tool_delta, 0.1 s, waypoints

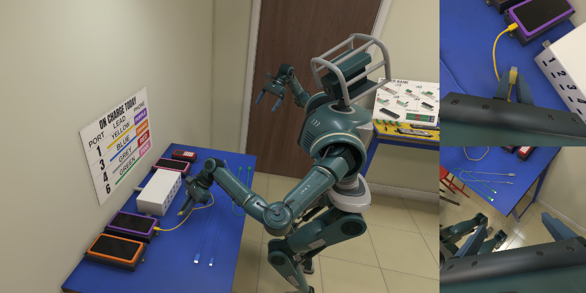R 261 524 1281, -46 82 -34, -60 0 80, 110. L -109 735 723, -52 80 -30, -52 -2 85, 15. Base. Camera 782, 2 52 85, 100 -4 0

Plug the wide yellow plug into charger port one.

R500500500500501499500 L509508492480500527485 B499500500
